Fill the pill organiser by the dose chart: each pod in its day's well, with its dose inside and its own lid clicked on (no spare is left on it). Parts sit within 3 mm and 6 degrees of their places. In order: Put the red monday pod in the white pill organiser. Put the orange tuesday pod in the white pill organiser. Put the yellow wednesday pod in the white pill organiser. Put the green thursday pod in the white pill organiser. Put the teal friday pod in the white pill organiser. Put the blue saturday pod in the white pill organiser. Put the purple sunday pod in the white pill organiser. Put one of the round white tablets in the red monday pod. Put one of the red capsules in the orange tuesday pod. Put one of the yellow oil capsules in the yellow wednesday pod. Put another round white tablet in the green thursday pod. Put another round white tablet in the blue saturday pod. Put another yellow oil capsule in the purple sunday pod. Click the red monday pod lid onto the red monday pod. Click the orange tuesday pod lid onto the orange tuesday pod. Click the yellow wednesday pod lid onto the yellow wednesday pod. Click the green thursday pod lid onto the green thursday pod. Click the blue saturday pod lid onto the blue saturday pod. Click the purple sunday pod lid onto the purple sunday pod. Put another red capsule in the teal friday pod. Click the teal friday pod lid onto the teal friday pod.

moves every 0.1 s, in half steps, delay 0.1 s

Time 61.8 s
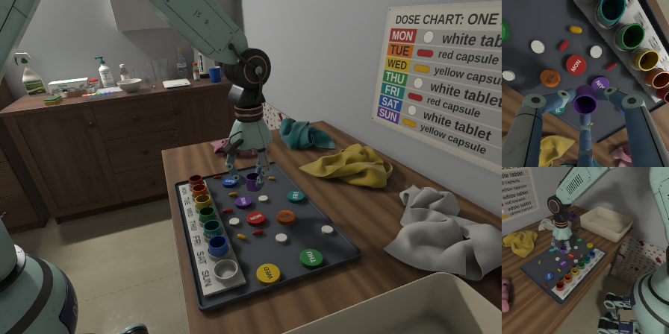C529 R495585388500600500444500583032t500476646i520512646m478512646e436468357

R473500400
R473502400
R473506400
R475508401
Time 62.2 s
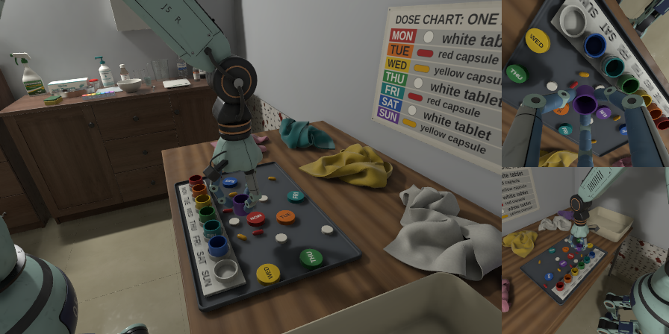C529 R488585366500600500444500583032t500476646i520512646m478512646e431461348

R473512400
R474516404
R480522427
R486530451
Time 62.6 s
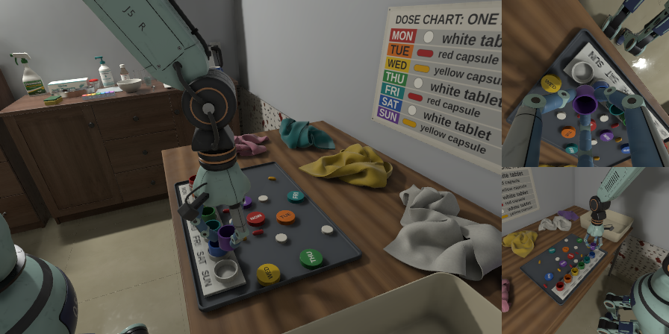C529 R482588345499600500444499583032t500476646i520512646m478512646e428458341

R493530476
R499522491
R499512498i490494496
hold
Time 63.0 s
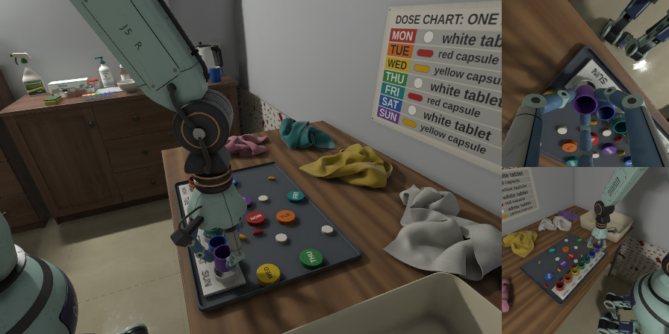C529 R481594340499600500444500583032t500476646i520512646m478512646e432460340

hold
R498506501
R497512499
R499516498
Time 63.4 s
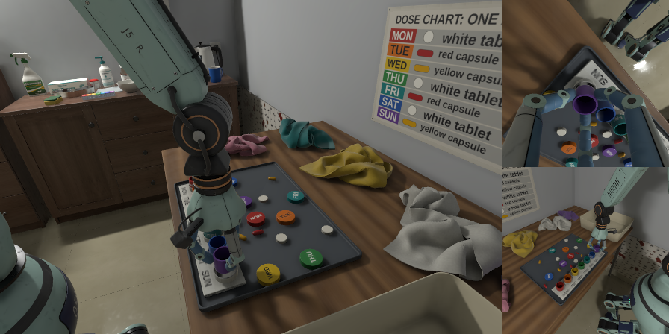C529 R481595340499600500443500582032t500476646i520512646m478512646e432460340

R499520498
R500518500
R500512500
R500508500t500507498i492495497m509494496
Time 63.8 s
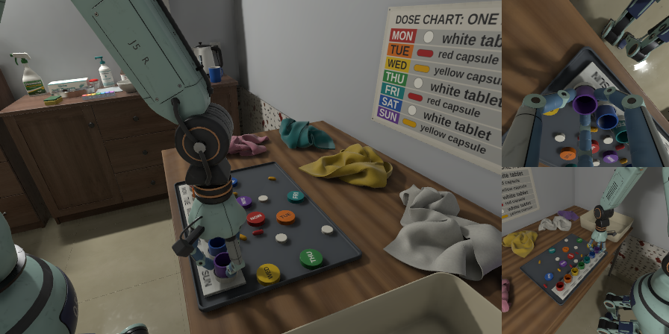C529 R481599340499600500443500582032t500476646i520512646m478512646e435462340

Rt500506498i494496498m507495497
hold
hold
R500498500t500505499i495497498m506496498
Rt500502499i498499499m502499499
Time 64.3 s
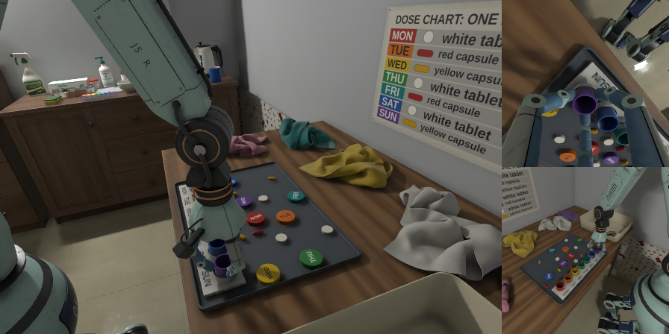C529 R481599340499600500443500582033t500475646i521512646m478512646e436462340

Rt500499500i501501500m499501500
R500496500t500497500i503502500m497502500
R500484500t500495500i504502500m496502500
R500468500t500494500i506503500m495503500
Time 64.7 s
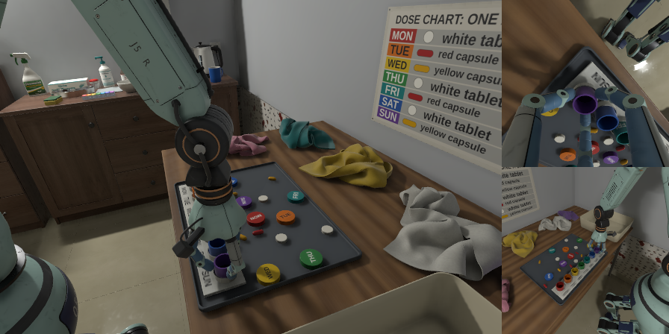C529 R481599340499600500443500582037t500474646i522513646m476514646e435462340

R500458500t500496500m497502500
R500456500i503502500
R500472500i501501500
R500492500500500500500
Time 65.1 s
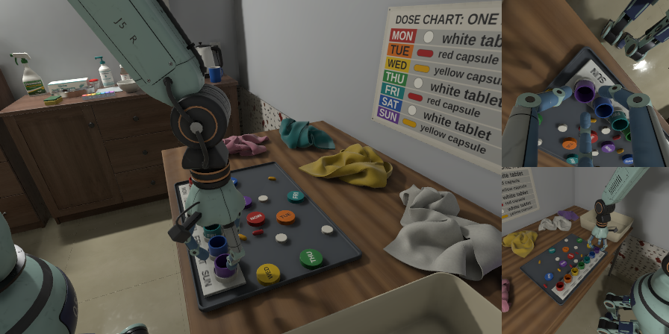C529 R481590340500600500443500582048t500468646i528516646m472516646e429458339

hold
R500500500
hold
Rt500493502i506504502m494504502
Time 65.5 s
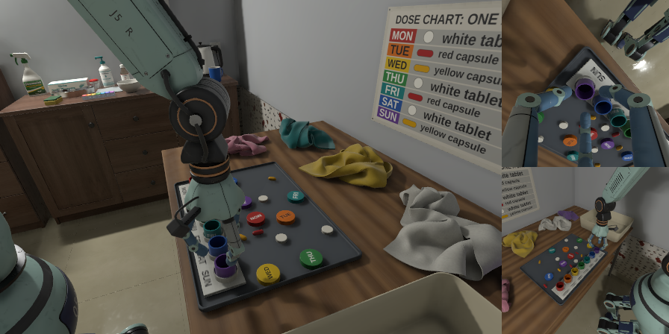C529 R481589340500600500443500582048t500468646i528516647m472516646e428458339

Rt500477505i520512505m480512505
Rt500460503i532518503m469518503
Rt500460498i534520498m467519499
Ri525514495m475514495
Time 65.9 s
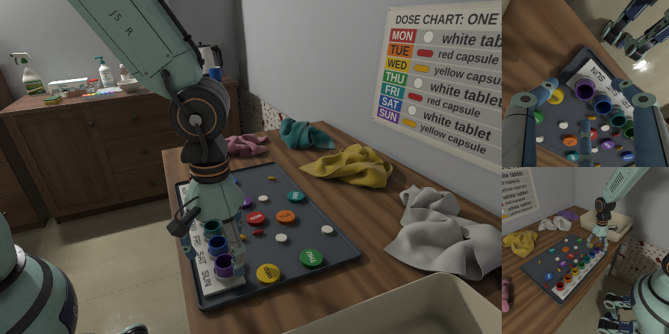C529 R481589340500600500443500582106t500437651i552530651m449530651e428458339

Rt500487496m486508496
Rt500495498
hold
Rt500500499
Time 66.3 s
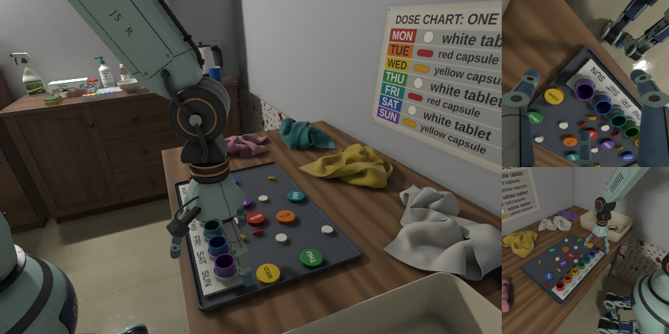C529 R481589340500600500443500582142t500418647i570540647m430541647e428458339

Rt500506500i495497500m505497500
R505502504500502500500t500514500i490494500m510494500
R511504509500504500500t500513500i490494500m510494500
R520506515500506500500t500509500i491495500m509495500
